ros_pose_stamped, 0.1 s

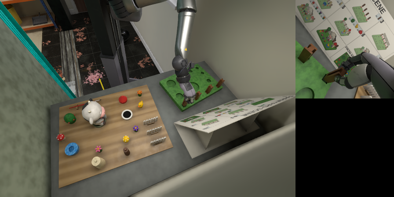R 453 -438 99, 4 1 -100, 62 -78 2, 15, tips 13 25 105, 20 52 106, 6 53 105, -8 36 47. Base. Camera 309 -852 702, -8 53 -84, 99 17 1
pose: {position: {x: 0.4531, y: -0.4385, z: 0.0989}, orientation: {x: 0.944, y: 0.331, z: 0.018, w: 0.002}}
gripper: {position: 0.0154}
thumb: {thumb_x: 0.0133, thumb_y: 0.0247, thumb_z: 0.1046}
index: {index_x: 0.0202, index_y: 0.0521, index_z: 0.1060}
middle: {middle_x: 0.0057, middle_y: 0.0532, middle_z: 0.1051}
ring: {ring_x: -0.0081, ring_y: 0.0358, ring_z: 0.0470}
base: {forward: 0.0000, left: 0.0000, turn_left: 0.000}

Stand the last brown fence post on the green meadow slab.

pose: {position: {x: 0.4525, y: -0.4380, z: 0.0881}, orientation: {x: 0.944, y: 0.330, z: 0.019, w: 0.003}}
gripper: {position: 0.0009}
thumb: {thumb_x: 0.0154, thumb_y: 0.0388, thumb_z: 0.1006}
index: {index_x: 0.0188, index_y: 0.0439, index_z: 0.1035}
middle: {middle_x: 0.0052, middle_y: 0.0487, middle_z: 0.1033}
ring: {ring_x: -0.0081, ring_y: 0.0350, ring_z: 0.0478}
base: {forward: 0.0000, left: -0.0001, turn_left: 0.000}
